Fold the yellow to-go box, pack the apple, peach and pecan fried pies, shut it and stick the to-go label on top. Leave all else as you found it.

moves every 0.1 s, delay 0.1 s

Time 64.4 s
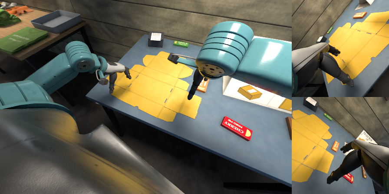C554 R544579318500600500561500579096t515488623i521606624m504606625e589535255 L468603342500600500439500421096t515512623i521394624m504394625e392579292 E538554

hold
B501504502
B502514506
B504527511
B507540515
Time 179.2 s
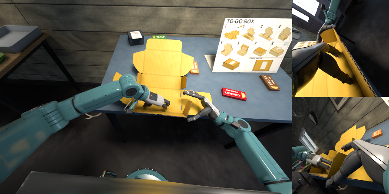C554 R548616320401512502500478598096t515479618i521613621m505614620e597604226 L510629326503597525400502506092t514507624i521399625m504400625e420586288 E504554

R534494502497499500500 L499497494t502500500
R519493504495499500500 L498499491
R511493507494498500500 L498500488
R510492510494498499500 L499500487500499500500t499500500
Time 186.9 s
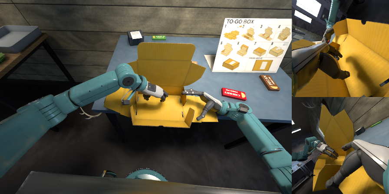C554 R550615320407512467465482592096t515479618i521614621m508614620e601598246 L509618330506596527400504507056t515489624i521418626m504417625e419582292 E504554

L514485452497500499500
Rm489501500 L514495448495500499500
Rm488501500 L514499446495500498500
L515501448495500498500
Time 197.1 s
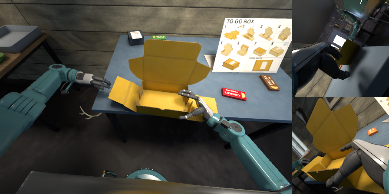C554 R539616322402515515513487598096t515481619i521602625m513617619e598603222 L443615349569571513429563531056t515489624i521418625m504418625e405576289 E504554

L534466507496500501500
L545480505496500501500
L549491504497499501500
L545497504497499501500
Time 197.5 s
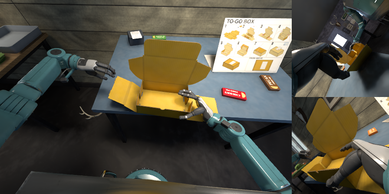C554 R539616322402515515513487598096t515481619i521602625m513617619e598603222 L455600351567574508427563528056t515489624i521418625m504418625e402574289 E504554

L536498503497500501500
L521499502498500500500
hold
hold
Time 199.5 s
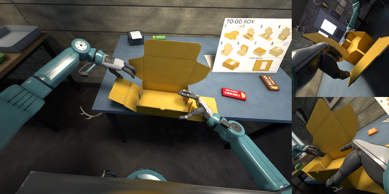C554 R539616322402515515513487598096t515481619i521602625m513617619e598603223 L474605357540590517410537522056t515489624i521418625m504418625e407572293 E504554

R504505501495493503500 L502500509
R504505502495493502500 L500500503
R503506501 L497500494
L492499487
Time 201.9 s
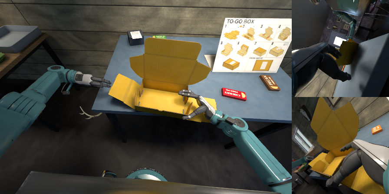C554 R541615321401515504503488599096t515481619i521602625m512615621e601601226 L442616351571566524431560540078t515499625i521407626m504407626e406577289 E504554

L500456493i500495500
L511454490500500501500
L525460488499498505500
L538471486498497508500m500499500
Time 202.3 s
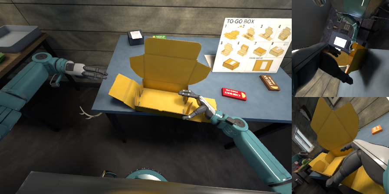C554 R541615321401515504503488599096t515481619i521602625m512615621e601601226 L444597347569568524429558540092t515507625i521399625m504400626e393575281 E504554

L546485485498496510500e489495492
L551495486498496512500
L552499487498496513500
L553499488498496512500
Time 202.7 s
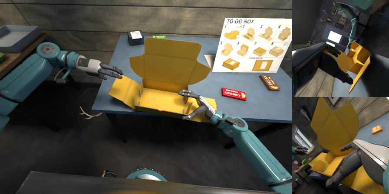C554 R541615321401515504503488599096t515481619i521602625m512615621e601602226 L463592341555580525418546533092t515507625i521399625m504400626e388573277 E504554

L553499488498495512500
L553499488498495513500
L554499488498495513500e524489527
L555499488498496513500
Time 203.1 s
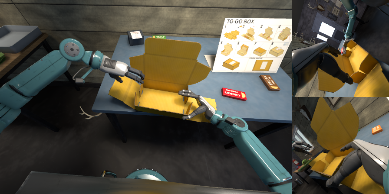C554 R541615321401515504503488599096t515481619i521602625m512615621e601602226 L484592335537589526408531526092t515507625i521399625m504400626e393571284 E504554

L554500487498496513500
L551505487498495513500
L544516488498495513500
L534529490498495511500
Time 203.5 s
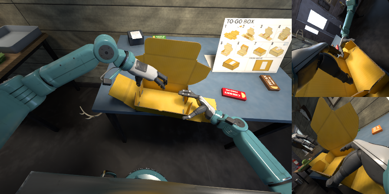C554 R541616321401515504503488599096t515481619i521602625m512615621e601602226 L505593330517595525403513519092t515507625i521399625m504400626e409567296 E504554

L519542492499497508500
L506549494499498505500
L500551496
L500549496
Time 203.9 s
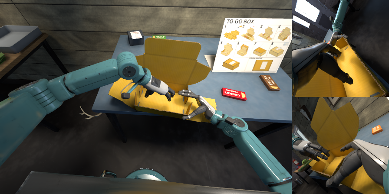C554 R541616321401515504503488599096t515481619i521602625m512615621e601602226 L512611326506597523401502514092t515507625i521399625m504400626e419571298 E504554

L500542497
L500532498
L500523499
R501504501 L500515499
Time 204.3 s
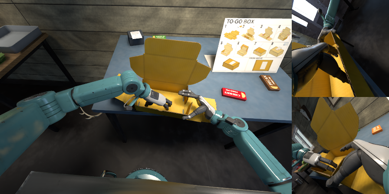C554 R541616321401515504503488599096t515481619i521602625m512615621e601602226 L512628325506597523401503514092t515507625i521399625m504400626e420579294 E504554

R501497501
R503487502 Lt501499500
R506474502
R510470501497499502500t501505502i500498501m498497501 L498502500500500500500t502498500
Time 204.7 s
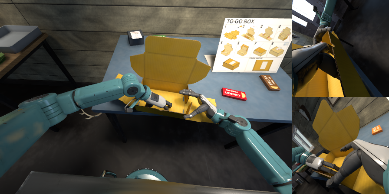C554 R541611321401514504503491600096t514481619i521602625m505614621e603600226 L512629324506597523401502514093t514508624i521399625m504400626e420581293 E504554

R515481501496498501500t501517505i500490503m499493502 L498500497
R520493503495498501500t501530506i500480504m500489502 L498498493i500501500
R524498505495498500500t500498500i500501499m500497502e513488506 L497498488t502499501e493499499
R524500507495498500500t500494500i500505497m500496502e512489509 L497499486
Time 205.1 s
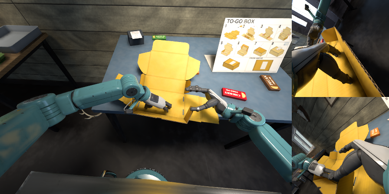C554 R548604322401513501500497600081t516501624i521589628m504606623e610594227 L511629322505597523401502514091t515506624i521400625m504400626e419581292 E504554

R522501511494498500500t500494500i500511497m500492502 L498500488500499500500
R520502514494498500500i500505498 L500501488500497500500t499500500
R517504518495498500500t500506501i500500499 L502500488500496500500
R513505520495498500500t500509501i500496500 L502500487500495500500
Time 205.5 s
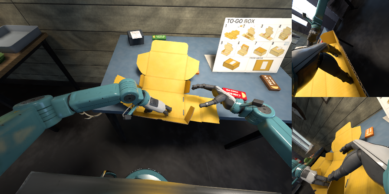C554 R558605327401513497497505600089t516494624i521598626m504598625e614590232 L511628316505597524401502512091t515506625i521400625m504400626e416581291 E504554

R507504514t500522501i500487501m500495500 L502500491
R502502506t500504501i500498501m500498500 Lt501501499
Rt500494499i500503500
Rm500501500 Lt501500500
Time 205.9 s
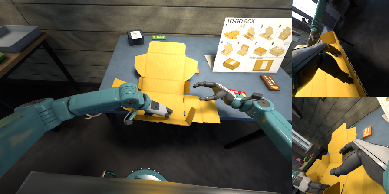C554 R560606331401513494496509600071t515507626i521591627m504595626e613590239 L511628313504597524400502508091t515506624i521400625m504400626e416583289 E504554

R500500501500500500500i500503499 L500500499
R502499507 L501500495500498500500
R504500514499499500500 L501500491500496500500
R503502520497498500500 L502500490500496500500
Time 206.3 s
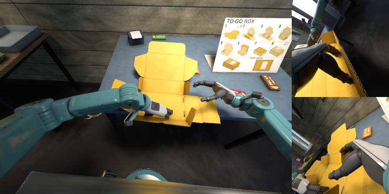C554 R561606333401513494495509600083t515497624i521596626m504596626e612590240 L512628312504597524400502506092t515507624i521400625m504400626e416583289 E504554

R501505523496498500500 L502500492500496500500
R500506523495498500500 L501500494500497500500
R500506522495498499500 L501500497t501498500i500503500m500503500
R501506520495498499500 L502497504500499500500t501493501i500505501m500502500
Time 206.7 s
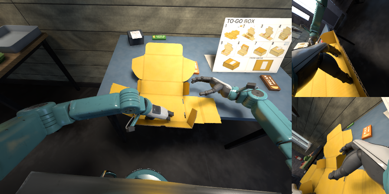C554 R561608343401512490492515599083t515497624i521596626m504596626e608589251 L512628309502597524400502501091t515506625i521400625m504400626e417586287 E504554

R501505518495498499500 L502495513t501478502i500514502m500507500
R500505516494499500500 L500494525500501500500t501464500i499523501m500512500
R500504513495499500500 L498496534500502499500t501469498
R500502507 L498498540501503499500t499516498i500489498m500497500
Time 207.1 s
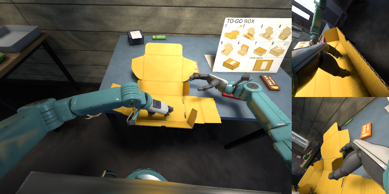C554 R561610350402511486489523597083t515497624i521596626m504596626e604587262 L513626316503597524400502502050t516480626i521419627m504409626e418584290 E504554

L498501541501503500500
R500500500 L498503535501503500500
L498506527
L499511515501501500500
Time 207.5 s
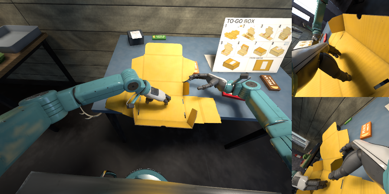C554 R561610351402512486489524596083t515497624i521596626m504596626e602586264 L511627332504597525400503506081t515501625i521404625m504404626e421579294 E504554

L500514504
L499511499500500500500
R500501501 Lt501498500
L497510501t502498500i501500500
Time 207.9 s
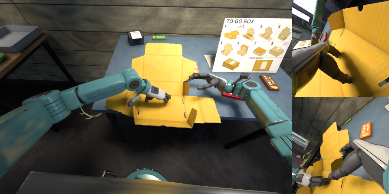C554 R561610351402512486489524597083t515497624i521596626m504596626e603586265 L512629335504596526400503506086t513505624i520404625m504404626e423579295 E504554

Lt503497500
R497500501 Lt503497501
R486501502
R476503502 Lt503496501
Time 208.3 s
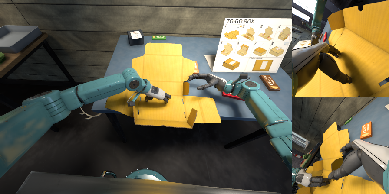C554 R560610351402512486489524597084t515497624i521596626m504596626e602586265 L512629335504596526400502506086t514504624i521403625m504404626e423579295 E504554

R474506498
R480506493 Lt504496501
R488498488499501500500 Lt504496501
R495491485e517499480 Li500501501
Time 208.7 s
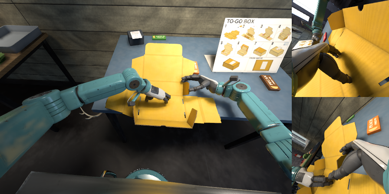C554 R551612349402512486489524597084t515497624i521596626m504596626e601589262 L512629335504596526400502506085t514504624i521403625m504404626e423579295 E504554

R498490483501502500500e518498478 Lt504495502i500502501
R497493483502502500500
R497495482503502500500 Lt504495501
R497498481503503501500 Lt504494501
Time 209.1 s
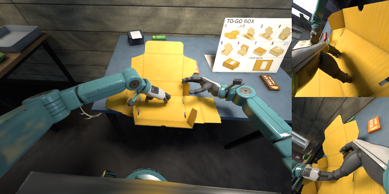C554 R549607342401512489492522597084t515497624i521596626m505597625e607589253 L512629335504596526400502507085t515504625i521404626m504404626e423579295 E504554

R497500480503503501500
R496502480503502500500m499499500
R496505480503503500500 Li500502500
R495507481503504501500m498498500
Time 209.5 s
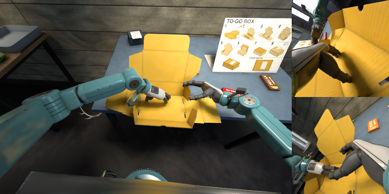C554 R548607333401513494496516599084t515497624i521596626m506597625e611590243 L512629335504596526400502507085t515504625i521403626m504404626e423579295 E504554

R495508484503503501500m497498500
R496508489502502500500 Lt505493500i500502500
R497508494m496498500
R499507498
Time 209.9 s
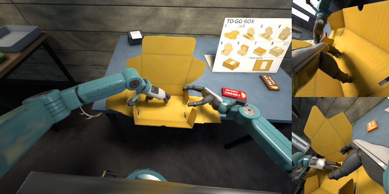C554 R546608327401513500501510599084t515497624i521596626m506596625e611593235 L512629335504596526400502507085t515504624i521403625m504404626e423579295 E504554

Rm495499500 Li500503500
Lt505493501i500504500
Lt505493501
Rm494501500
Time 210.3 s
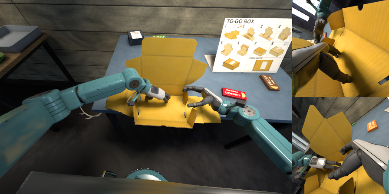C554 R546608327401513500501510600083t515497624i521596626m506595625e611593234 L512629335503596526400502507084t515503624i521403625m504404626e423579295 E504554

R500506501 Li500503501
R500507499m494501500 Lt505492502
R500508497
Rm494501500 Li500503501
Rm494502500 L498509499i500503501
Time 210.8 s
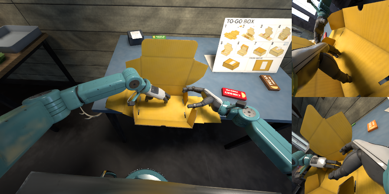C554 R546609326401513500501509600083t515497624i521596626m505595625e611593233 L512629335504596526400502507084t515503624i521404625m504404626e423579295 E504554

L498502499
L500492497t503494501i500505501m500503500
R501507500m494503500 L504475489t500492500i500509500m500508500
L508462480t497492499i500509499m500512500
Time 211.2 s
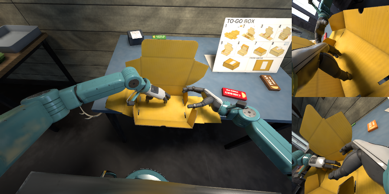C554 R546608326401513500501509600083t515497624i521596626m505594626e611593233 L512626334504597526400502507075t518497625i521407626m504405626e422578295 E504554

Rm493504499 L510461469t498493499i500508499m500511500
L510468460499500499500t499494500i500503500m500503500e497492503
L508481452497500499500t501479497i500514499m500508498
L506492447496501498500t500501500i500501500m500501500
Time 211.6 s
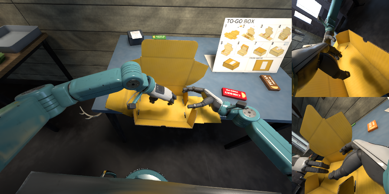C554 R546609326401513500501509600083t515497624i521596626m504596625e611593233 L516611319505597525400504506057t515488625i521416625m504416626e421575297 E504554

L505498445495501498500t500490498i500508499m500505499
L505503446495501498500t499510501i500494501m500498501
L507514452496501498500i500496500
L508524463497501498500
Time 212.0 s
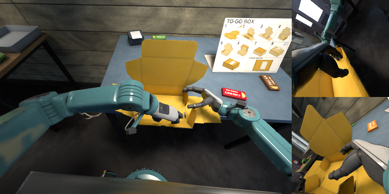C554 R546609326401513500501509600084t515497624i521596626m504596625e611593233 L518611296508598519401507507048t515483624i521421626m504419625e421580294 E504554

L507531481t500503500m500499500
L506531498
L504516512501500500500
L503500519503500500500
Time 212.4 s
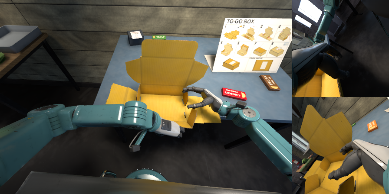C554 R546609326401513500501509600084t515497624i521596626m504596625e611593233 L521623289510598517401508508056t515488625i521418625m504418625e422588288 E504554

Rm493503499 L502492520505500499500
L501491517505500499500
L501493515505500500500
L501494515504499500500
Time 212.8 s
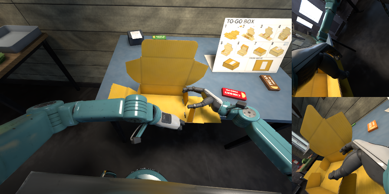C554 R546609326401513500501509600084t515497624i521596626m504596625e611593233 L522619297511597524401509509056t515488625i521418625m505418625e422586290 E504554

L501496514504499500500m499500500
L501498512504500500500
Rm494503500 L501499508503500500500
hold
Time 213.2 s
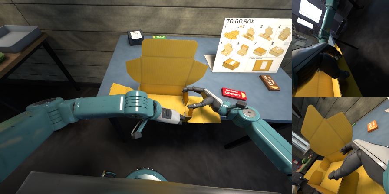C554 R546608326401513500501509600084t515497624i521596626m504597625e611593233 L522618302510595530401508509055t515488625i521418625m504418625e423584291 E504554

Lm499499500
Rm494501500
R500508500497500501500 Lm499498500
R500510498501501500500 L500501503
R500512496506502500500 L500501505
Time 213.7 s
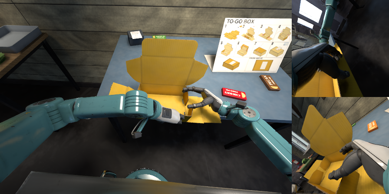C554 R546609326401512500501508600084t515497624i521596626m504597625e610593232 L522618302510595530401508509055t515488625i521418625m504419625e423584291 E504554

R499513496508502500500m494501500 L501500505m499497500
R499512498507502500500m494500500
R499511499506502500500 Lm499497501
R499510499505502500500m495499500
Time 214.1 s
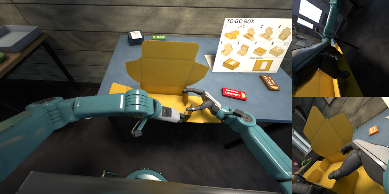C554 R546611324401513505504494600085t516497624i521596626m503598626e604599228 L522618303510595530401508509055t515488625i521418625m504418625e423584291 E504554

R498509500t498500500
R496508500499500501500m497498500
R495507501t494499500
R495507501t493499500m498498500
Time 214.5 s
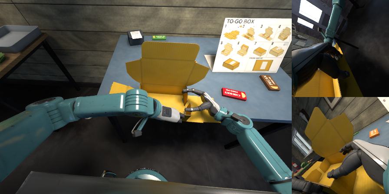C554 R545612324401512507506488599084t520498625i521596626m502598626e601601227 L522618303510595530401508509056t515488625i521418625m504418625e423584291 E504554

Rt492499500
Rt491500499m498497500
R499507500m498497500
Rt490500499m499497500
